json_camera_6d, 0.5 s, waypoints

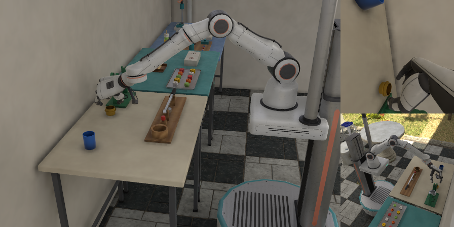R -299 -54 1878, -8 35 93, -99 8 -12, 44, tips 21 21 176, 22 111 178, 9 62 105, -14 57 93, -30 55 85. Camera 875, -1 -89 -45
{"arm": {"position": [-0.299, -0.054, 1.878], "rotation": [0.114, 0.932, -0.344, -0.990, 0.078, -0.118], "gripper": 0.044, "thumb": [0.021, 0.021, 0.176], "index": [0.022, 0.111, 0.178], "middle": [0.009, 0.062, 0.105], "ring": [-0.014, 0.057, 0.093], "little": [-0.030, 0.055, 0.085]}}

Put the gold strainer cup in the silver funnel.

{"arm": {"position": [-0.303, -0.032, 1.914], "rotation": [0.116, 0.932, -0.344, -0.989, 0.078, -0.123], "gripper": 0.044, "thumb": [0.021, 0.022, 0.176], "index": [0.022, 0.110, 0.178], "middle": [0.009, 0.062, 0.106], "ring": [-0.014, 0.057, 0.094], "little": [-0.029, 0.055, 0.085]}}
